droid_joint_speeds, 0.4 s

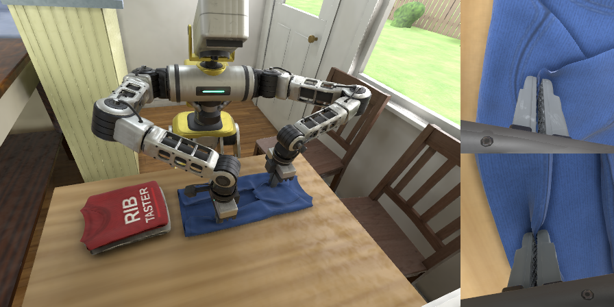R joints 99 13 -109 84 -75 77 -31, 450 -23 797, -8 -1 -100, -99 -14 8, 3. L joints 99 53 -107 125 94 -80 -12, 334 187 799, -9 -1 -100, 99 14 -9, 5. Torso joints 283. Base. Camera 857 -126 1395, -74 21 -64, 20 98 9

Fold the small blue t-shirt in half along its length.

[0.02, 0.01, -0.01, 0.05, -0.04, -0.03, 0.04, 0.98, 0.01, 0.02, 0.01, 0.03, -0.02, 0.00, 0.02, 1.00, 0.000, 0.000, 0.000, 0.000]
